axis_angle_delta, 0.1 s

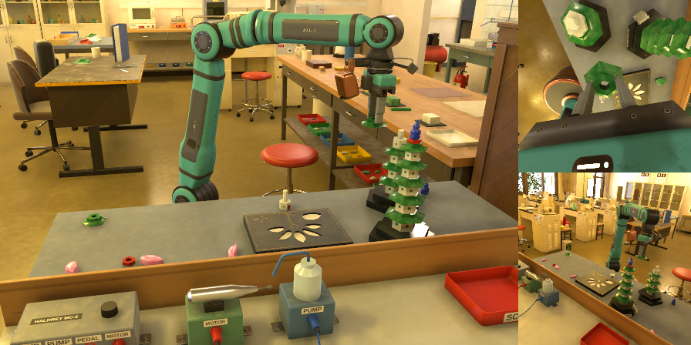R 434 546 291, 0 -1 -100, 99 15 0, 38. Camera 1660 185 619, -93 3 -37, 4 100 0

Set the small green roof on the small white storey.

position: -3.5 7.2 -0.2; rotation: 0.67 0.60 0.44 0.5; gripper: 2.7
